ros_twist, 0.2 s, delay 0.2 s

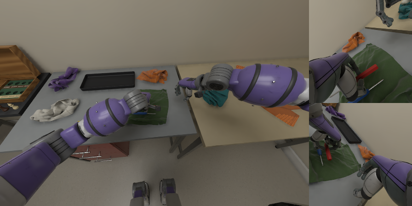R 476 -182 912, 0 0 -100, 87 50 0, 34, tips 15 22 124, 24 72 126, 6 71 125, -10 40 66. L 463 7 848, 0 0 -100, -98 19 0, 5, tips 18 -32 106, 18 -60 108, 7 -45 65, -10 -42 58. Base. Head -5 55. Camera 143 -6 1341, 57 -5 -82, -9 -100 0

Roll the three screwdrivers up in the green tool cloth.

right_twist: {linear: {x: 0.000, y: 0.000, z: 0.000}, angular: {x: 0.00, y: 0.00, z: 0.00}}
right_gripper: {position: 0.034}
right_thumb: {thumb_x: 0.000, thumb_y: 0.000, thumb_z: 0.000}
right_index: {index_x: 0.000, index_y: 0.000, index_z: 0.000}
right_middle: {middle_x: 0.000, middle_y: 0.000, middle_z: 0.000}
right_ring: {ring_x: 0.000, ring_y: 0.000, ring_z: 0.000}
left_twist: {linear: {x: -0.016, y: -0.036, z: -0.043}, angular: {x: -0.01, y: 0.00, z: 0.07}}
left_gripper: {position: 0.000}
left_thumb: {thumb_x: 0.000, thumb_y: 0.000, thumb_z: 0.000}
left_index: {index_x: 0.000, index_y: 0.000, index_z: 0.000}
left_middle: {middle_x: 0.000, middle_y: 0.000, middle_z: 0.000}
left_ring: {ring_x: 0.000, ring_y: 0.000, ring_z: 0.000}
cmd_vel: {linear: {x: 0.000, y: 0.000}, angular: {z: 0.00}}
head: {pan: 0.00, tilt: 0.00}
